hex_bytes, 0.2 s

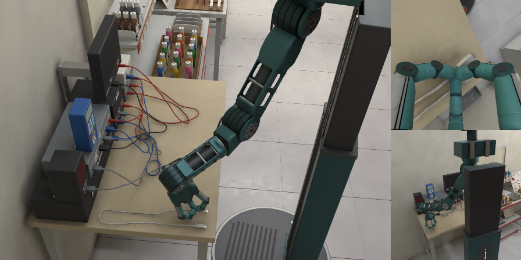R 17 1192 873, 40 91 -4, 38 -20 -90, 0, tips 0 -9 137, 6 4 134, -7 4 137. Base. Camera 1220, 1 69 72, 100 -1 0

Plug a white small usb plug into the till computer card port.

7E08317FF7BC7D88B7FDE800800800800800800800800800800800800
